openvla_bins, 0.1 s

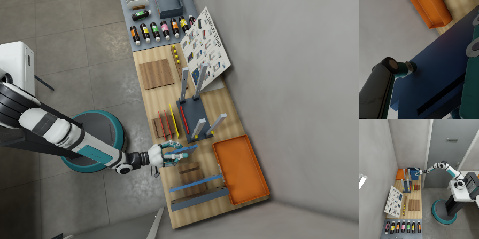R 0 146 809, 93 -15 33, -25 -93 27, 24, tips 0 -20 147, 112 -36 130, 12 16 147, -12 16 147, -112 -36 130. Base. Camera 1026, 3 -31 -95

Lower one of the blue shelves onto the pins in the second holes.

127 131 136 130 138 124 39 128 128 128 128 128 128 128 128 128 128 128 128 128 128 128 128 128 128
